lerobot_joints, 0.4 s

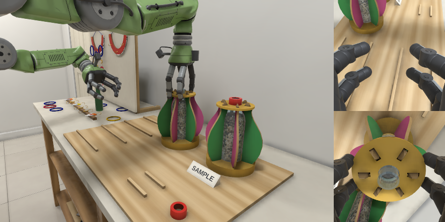R joints -2 38 37 28 134 129 117, 664 -172 936, 0 1 -100, 95 32 1, 83, tips 19 -50 147, 18 49 147, -18 50 147, -18 -52 147. L joints 14 9 45 41 106 -128 43, 566 95 917, 3 -87 -50, -100 -3 0, 49, tips 18 33 146, 18 -32 146, -18 -32 146, -18 32 146. Torso joints 709. Base. Camera 117 -607 1066, 71 65 -27, 67 -74 1
{"right_j1.pos": -2.2, "right_j2.pos": 37.9, "right_j3.pos": 37.3, "right_j4.pos": 28.1, "right_j5.pos": 134.3, "right_j6.pos": 129.1, "right_j7.pos": 117.3, "right_grip.pos": 66, "right_thumb_x.pos": 19.0, "right_thumb_y.pos": -50.4, "right_thumb_z.pos": 147.0, "right_index_x.pos": 18.4, "right_index_y.pos": 49.0, "right_index_z.pos": 146.9, "right_middle_x.pos": -18.4, "right_middle_y.pos": 50.2, "right_middle_z.pos": 146.9, "right_ring_x.pos": -18.4, "right_ring_y.pos": -51.6, "right_ring_z.pos": 146.7, "left_j1.pos": 13.6, "left_j2.pos": 8.9, "left_j3.pos": 44.6, "left_j4.pos": 40.8, "left_j5.pos": 106.1, "left_j6.pos": -128.1, "left_j7.pos": 43.4, "left_grip.pos": 39, "left_thumb_x.pos": 18.1, "left_thumb_y.pos": 32.7, "left_thumb_z.pos": 146.3, "left_index_x.pos": 18.4, "left_index_y.pos": -32.4, "left_index_z.pos": 146.5, "left_middle_x.pos": -18.4, "left_middle_y.pos": -32.1, "left_middle_z.pos": 146.4, "left_ring_x.pos": -18.4, "left_ring_y.pos": 32.0, "left_ring_z.pos": 146.0, "t1.pos": 708.6, "forward.pos": 0.0, "left.pos": 0.0, "turn_left.pos": 0.0}

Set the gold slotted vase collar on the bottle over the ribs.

{"right_j1.pos": -2.2, "right_j2.pos": 37.9, "right_j3.pos": 37.3, "right_j4.pos": 28.1, "right_j5.pos": 134.3, "right_j6.pos": 129.1, "right_j7.pos": 117.4, "right_grip.pos": 82, "right_thumb_x.pos": 19.0, "right_thumb_y.pos": -60.4, "right_thumb_z.pos": 147.0, "right_index_x.pos": 18.4, "right_index_y.pos": 60.6, "right_index_z.pos": 147.0, "right_middle_x.pos": -18.4, "right_middle_y.pos": 60.7, "right_middle_z.pos": 147.0, "right_ring_x.pos": -18.4, "right_ring_y.pos": -61.1, "right_ring_z.pos": 146.8, "left_j1.pos": 13.6, "left_j2.pos": 8.9, "left_j3.pos": 44.6, "left_j4.pos": 40.7, "left_j5.pos": 106.1, "left_j6.pos": -128.1, "left_j7.pos": 43.4, "left_grip.pos": 39, "left_thumb_x.pos": 18.0, "left_thumb_y.pos": 32.9, "left_thumb_z.pos": 146.3, "left_index_x.pos": 18.4, "left_index_y.pos": -32.6, "left_index_z.pos": 146.5, "left_middle_x.pos": -18.4, "left_middle_y.pos": -32.4, "left_middle_z.pos": 146.4, "left_ring_x.pos": -18.4, "left_ring_y.pos": 31.6, "left_ring_z.pos": 146.0, "t1.pos": 708.6, "forward.pos": 0.1, "left.pos": 0.0, "turn_left.pos": 0.0}
